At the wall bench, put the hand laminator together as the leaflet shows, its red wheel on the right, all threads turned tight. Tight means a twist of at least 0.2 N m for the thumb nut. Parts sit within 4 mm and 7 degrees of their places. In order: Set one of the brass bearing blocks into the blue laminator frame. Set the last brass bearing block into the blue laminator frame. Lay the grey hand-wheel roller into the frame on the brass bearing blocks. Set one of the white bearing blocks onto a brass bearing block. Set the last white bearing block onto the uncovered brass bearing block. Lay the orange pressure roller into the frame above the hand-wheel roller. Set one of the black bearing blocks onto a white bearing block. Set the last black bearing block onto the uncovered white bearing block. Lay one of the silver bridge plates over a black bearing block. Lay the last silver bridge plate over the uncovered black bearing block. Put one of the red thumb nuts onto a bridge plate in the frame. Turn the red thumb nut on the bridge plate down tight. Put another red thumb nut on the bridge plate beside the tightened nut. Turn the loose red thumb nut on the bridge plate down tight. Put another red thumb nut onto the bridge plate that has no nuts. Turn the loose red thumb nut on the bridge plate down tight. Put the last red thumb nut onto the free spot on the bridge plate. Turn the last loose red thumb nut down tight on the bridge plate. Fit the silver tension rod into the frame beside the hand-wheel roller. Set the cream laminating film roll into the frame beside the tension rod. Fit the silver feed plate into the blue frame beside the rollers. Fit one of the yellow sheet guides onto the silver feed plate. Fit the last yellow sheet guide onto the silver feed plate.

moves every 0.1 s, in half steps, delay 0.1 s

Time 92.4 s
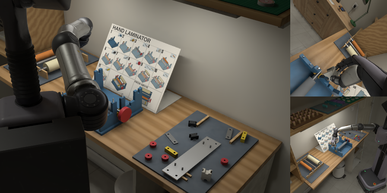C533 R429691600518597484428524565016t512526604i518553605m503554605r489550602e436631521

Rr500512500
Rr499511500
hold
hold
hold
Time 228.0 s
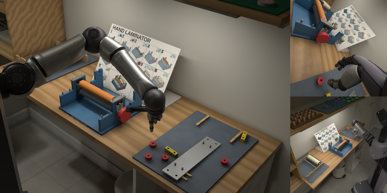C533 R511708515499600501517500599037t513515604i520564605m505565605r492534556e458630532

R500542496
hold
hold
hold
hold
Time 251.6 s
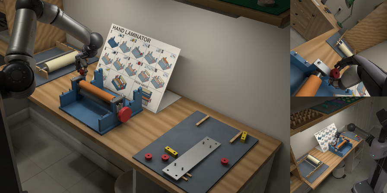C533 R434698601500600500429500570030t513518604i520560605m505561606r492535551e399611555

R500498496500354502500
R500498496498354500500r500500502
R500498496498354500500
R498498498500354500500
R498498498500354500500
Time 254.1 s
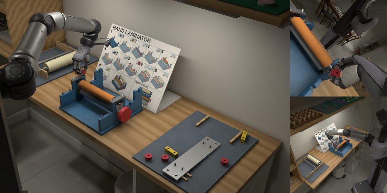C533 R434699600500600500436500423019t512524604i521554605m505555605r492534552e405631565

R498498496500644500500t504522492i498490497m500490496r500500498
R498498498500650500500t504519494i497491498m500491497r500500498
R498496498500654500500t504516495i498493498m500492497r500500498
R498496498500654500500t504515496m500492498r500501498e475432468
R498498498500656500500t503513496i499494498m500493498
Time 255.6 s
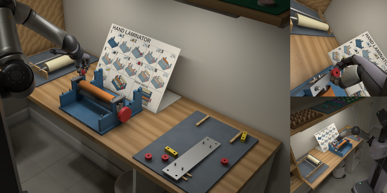C533 R434699600500600500545500589019t512523604i520555605m505556605r491536547e377608548

hold
R500496498
hold
Rt502516495
R500498498500496500500t501512497i499493498m500494498
R500498498500488500500t500504499i500498499m500498499
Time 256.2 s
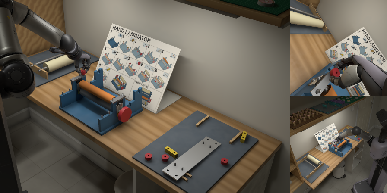C533 R434699600500600500552500586020t513523604i520555605m505556605r491537547e376608547

R500498498500472500500t500499500i500501500m500501500
R500498496500436502500t500498500i500503500m500502500
R500498498500398502500t500497500i500504500m500503500
R500498498500372502500m500503500
R500498498500358500500
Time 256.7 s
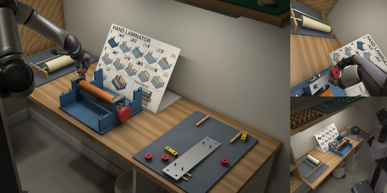C533 R434699600500600500527500596025t514520605i520558605m505558605r491537547e380608549

R500498496502354500500t499499500i500501500r500499503
R498498496502352500500r501498505
R498498496500352502500r501498505
R500498496500354502500r500498505
R500498496498354500500r500499504
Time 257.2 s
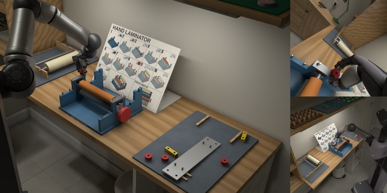C533 R434699600500600500436500577029t513519604i520560605m505560605r492535551e399611555

R500498496500354500500
R500498496500354500500
R500498498500354502500
R500498498498354500500
R500498498498354500500
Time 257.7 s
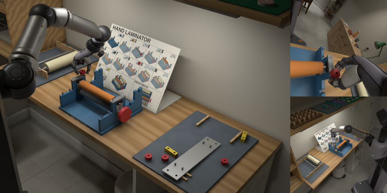C533 R434699600500600501401500489029t513519604i520560605m505560605r492534555e408622561

R498498498498354500500
R496498498500360500500
R496498498500396502500
hold
hold
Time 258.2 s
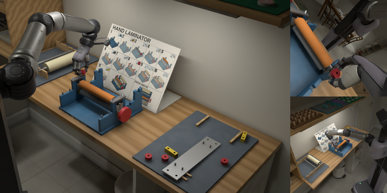C533 R434699600500600500450500413029t513519604i520560605m505560605r492534555e403631565

R500498498500492500500
hold
hold
Rt500504500i500496500m500496500
R500498498500502500500t500505500i500495500m500495500
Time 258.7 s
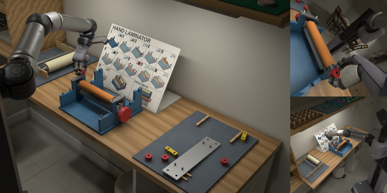C533 R434699600500600500461500408029t513519604i520560605m505560605r492534555e402632565

R500498498500506500500t500505500i500495500m500495500
R500498496500510500500t500504499i500499499m500499499
R498498496500516500500t502517495i499493498m499493497r500500498
R498498496500526500500t503529489i498487496m499487494
R498498496500546500500t504532486i498486495m499485493r500500497
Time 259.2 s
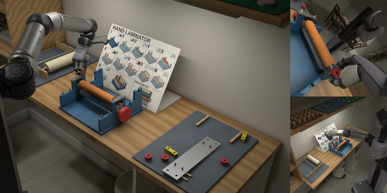C533 R434699600500600500457500410022t513522604i520556605m505556605r492534555e403632565

R498498496500568500500i498486495
R498498496500600498500i498485495m500485494r500500498e533476489
R498496496500626500500t504528488i498487496m500486495r500500498
R498496496500644500500t503526489i498488496m500488495r500500498
R498498496500652500500t503522492i498490497m500490496r500500498
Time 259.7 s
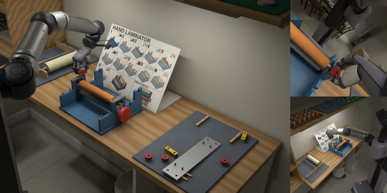C533 R434699600500600500420500440019t512524604i521554605m505555605r492534551e407629564

R498498498500654500500t503518494i498492498m500492497r500500498
R498498498500656500500t503515495i498494498m501493497r500501498
R498498498500656500500t503514496i498495499m500494498r500501498
R498498498500656500500t503513497
R498496498500654500500t503515496i499494499m500493498r500501499e429446463
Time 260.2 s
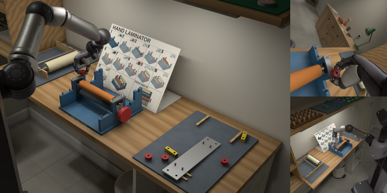C533 R434699600500600500407500537020t512523604i520555605m505556605r492535548e405617559

R500498498500654498500t503519494i499492498m500492497
R500498498500654498500r500501499
R500498498500654498500t502518494
R500498496500654498500i498493498
R500498496502648500500
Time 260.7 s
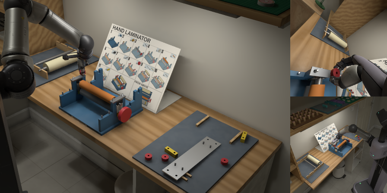C533 R434699600500600499485501599020t512523604i520555605m505555605r492536547e388609552

R500496496504610498500
hold
Rt503518494i499491497m500491497
R502496498500508500500
hold
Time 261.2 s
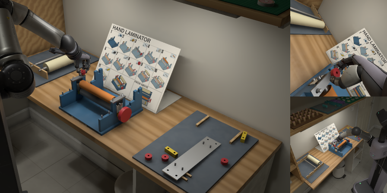C533 R434699600500600500550499586020t512523604i520555605m505556605r492536547e375609547

hold
hold
R500498498500488500500t502514496i499493498m500493498
R500498498500472500500t501505499i499498499m500498499
R500498498500434500500t500499500i500501500m500501500
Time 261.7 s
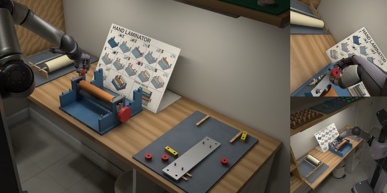C533 R434699600500600500551500586020t513523604i520555605m505556605r492536547e376608547

R500498498500398500500t499498500i500502500m500502500
R500498498500372500500t499497500i500503500m500503500
R498498498500358500500m500503500
R500498498500354500500i500502500
R500498496500352502500t500499500r500499502
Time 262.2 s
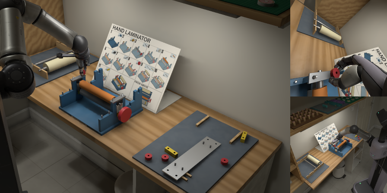C533 R434699600500600499490501600027t513520604i520559605m505559605r492536547e387609552

R500498496500352502500r500499503
R500498496500354502500r500499504
R500498496500354502500r500499505
R500498496500354500500r500499504
R500498496500354500500r500499504
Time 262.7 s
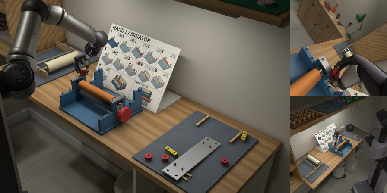C533 R434699600500600500411500546028t513519604i520560605m505560605r492534551e404616558

R498498496500354500500i499501500
R498498498498354500500t500499500r500500502
R498498498498354500500
R498498498498354500500
R498498498498360502500
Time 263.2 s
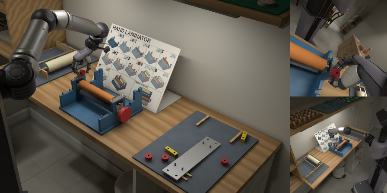C533 R434699600501600500413501451029t513518604i520560605m505560605r492534555e408628563

R498498498498396502500
hold
hold
hold
hold
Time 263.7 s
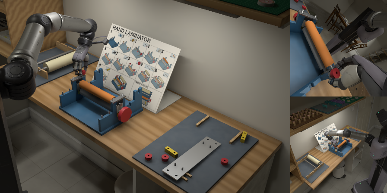C533 R434699600500600499460499409030t513518604i520560605m505560605r492534555e402632565

hold
Rt500504500i500496500m500496500
R498498498502502500500t500505500m500495500
R498498498502504500500t500505500i500496500m500495500
R498498498502508500500t500501500i501500500m500499500
R500498496500516500500t501515496i499494498m500493497r500500499
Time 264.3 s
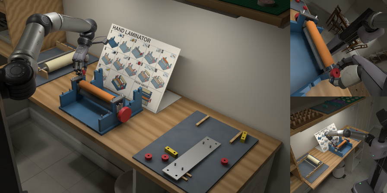C533 R434699600500600500460500409023t513521605i520557605m505557606r492534555e402632565

R500498496500526500500t503529488i498487495m500486493r500500497
R500498496500546500500t504535483i498484494m499483491
R498498496500568500500t504532485m499484493
R498496496500600500500t504532485i498485495m499483493r500500498e533476489
R498496496500626500500t504530486m500485493r500500498
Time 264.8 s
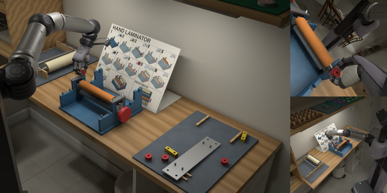C533 R434699600500600500441500419018t513524604i520555604m504555604r492534553e405631565

R498496496500644500500t503528488i498487496m500486494r500500498
R498496496500652500500t503524491i499489497m500489495r500500498
R498496498500654500500t502520493i499491498m500490497r500500498
R498496498500656500500t502518494i499492498m500492497r500500498
R498496498500656500500t502515495i499494498m501493497r500501498e459434467
